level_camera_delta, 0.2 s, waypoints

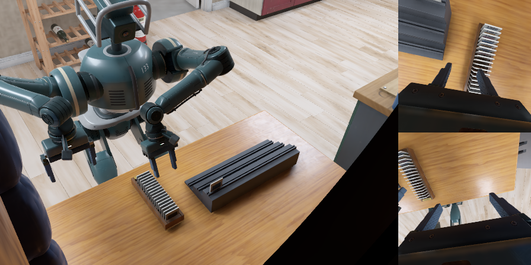R -336 767 703, 0 100 0, -82 0 -58, 110. L -84 898 829, 20 94 -28, -81 0 -58, 59. Base. Camera 1772, 2 66 75, 100 -3 0

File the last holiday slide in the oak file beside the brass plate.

R500500500 L553489484500500500500 B500500500
